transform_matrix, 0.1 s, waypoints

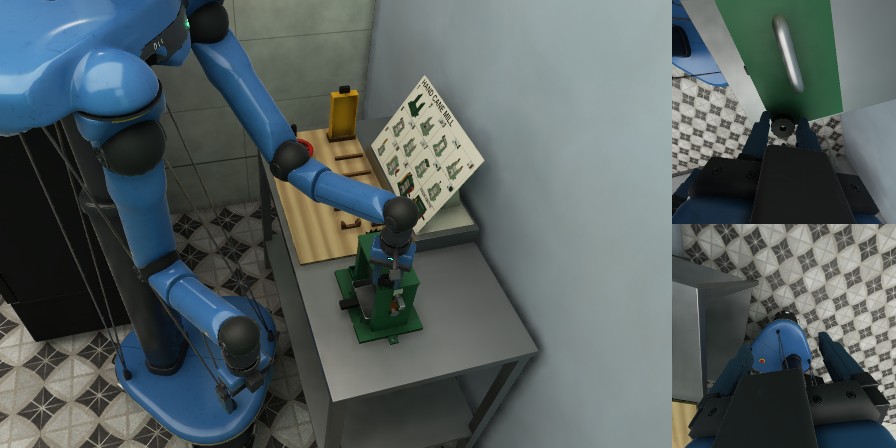R 290 -390 143, 0 0 -100, -64 -77 0, 94. L 565 -108 226, 0 0 -100, 99 -13 0, 39. Base. Camera 477 -899 1253, -4 68 -73, 99 12 6
right matrix: 0.766 -0.643 0.001 0.290 -0.643 -0.766 0.000 -0.390 0.001 0.000 -1.000 0.143; gripper: 0.094
left matrix: 0.126 0.992 -0.002 0.565 0.992 -0.126 -0.003 -0.108 -0.003 -0.001 -1.000 0.226; gripper: 0.039
base: 0.000 0.000 0.000

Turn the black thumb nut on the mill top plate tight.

right matrix: 0.766 -0.643 0.001 0.290 -0.643 -0.766 -0.001 -0.389 0.001 0.000 -1.000 0.144
left matrix: 0.125 0.992 -0.002 0.565 0.992 -0.125 -0.001 -0.108 -0.001 -0.002 -1.000 0.226; gripper: 0.000
base: 0.000 0.001 0.000
